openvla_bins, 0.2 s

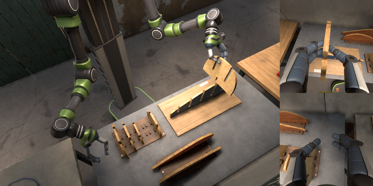R -185 304 775, 49 84 23, -80 54 -26, 29, tips 0 -24 146, 12 22 147, -12 22 147. L 445 -179 881, 45 88 11, -87 47 -16, 6, tips 0 11 145, 12 -12 147, -12 -12 147. Base. Camera 1044, -11 -55 -83

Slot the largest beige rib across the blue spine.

128 128 128 128 128 128 60 128 128 128 128 128 128 128 128 128 129 130 133 128 128 128 0 128 128 128 128 128 128 128 128 128 128 128 128
